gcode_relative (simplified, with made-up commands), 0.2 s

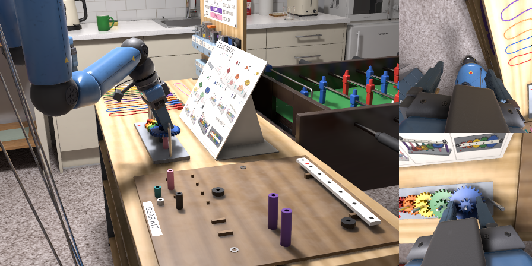R 431 -65 89, 33 -7 -94, -21 -98 0, 45. L 350 538 154, 0 0 -100, 60 -80 0, 94. Base. Camera -214 -1207 524, 52 78 -34, 83 -56 -3

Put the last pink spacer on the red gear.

T1 G91 G1 X-0.5 Y-0.9 Z17.5 A0.0 B0.0 C0.0 S47.9
